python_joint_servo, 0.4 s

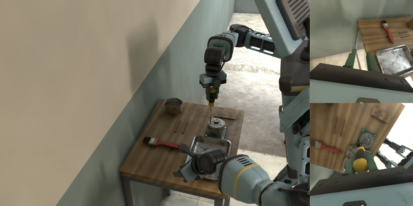R joints 108 25 -86 108 -84 94 138, 401 -65 232, 0 0 -100, -81 -58 0, 29. L joints 41 93 -40 128 -110 35 21, 438 367 179, 64 -30 -71, -42 -91 1, 31. Torso joints 495. Base. Camera 209 1133 1053, 30 -76 -57, -94 -33 -7
right.servo_j([1.886, 0.438, -1.499, 1.887, -1.462, 1.647, 2.402])
right.gripper.move(0.029)
left.servo_j([0.709, 1.617, -0.703, 2.226, -1.924, 0.609, 0.361])
left.gripper.move(0.031)
torso.move(0.495)
base.move(0.000, 0.000, 0.000)

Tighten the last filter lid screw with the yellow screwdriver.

right.servo_j([1.866, 0.450, -1.474, 1.909, -1.477, 1.664, 1.508])
right.gripper.move(0.001)
left.servo_j([0.708, 1.617, -0.704, 2.226, -1.925, 0.609, 0.361])
